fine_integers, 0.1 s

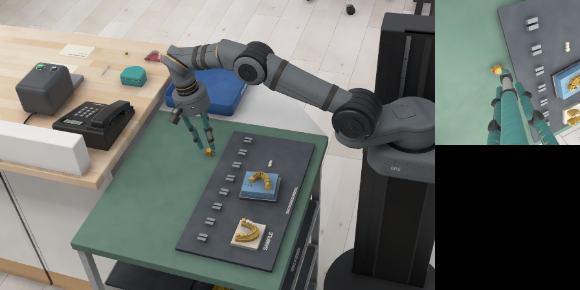R 83 -580 70, 0 19 -98, -43 88 17, 32. Base. Camera 1315 -8 1255, -69 -30 -66, -33 94 -9
8350,-57965,6959,-6869,30070,2922,3152,0,0,0

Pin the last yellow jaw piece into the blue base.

6910,-60084,6559,-1177,31084,3242,3152,-14,-2,1
